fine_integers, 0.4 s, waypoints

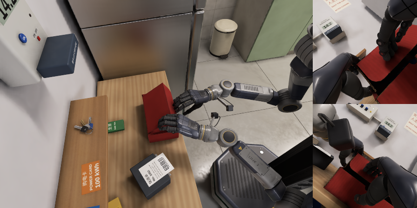R 517 -107 87, 73 39 -55, 47 30 83, 65, tips 15 7 125, 21 87 125, 4 87 125, -13 87 122, -27 89 109. L 581 -14 113, 83 -5 -56, -54 21 -82, 44, tips 14 -18 124, 21 -76 126, 4 -79 125, -12 -79 122, -28 -81 109. Base. Camera 541 333 768, 11 -57 -81, -99 -11 -7
51694,-10703,8743,11928,20822,10883,6493,1489,689,12458,2102,8689,12509,421,8674,12493,-1274,8713,12191,-2750,8878,10935,58094,-1412,11314,-14159,17940,-8055,4447,1416,-1801,12424,2083,-7633,12555,397,-7862,12534,-1244,-7894,12168,-2761,-8090,10940,0,0,0

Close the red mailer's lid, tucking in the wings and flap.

53217,-10215,7877,11939,20868,10844,6521,1495,668,12456,2099,8700,12509,326,8772,12588,-1277,8823,12178,-2761,8920,10942,58069,-1572,10856,-14225,17987,-8072,6119,2145,-183,12409,2083,-7833,12555,402,-7820,12527,-1241,-7902,12166,-2766,-8106,10938,4,-2,2
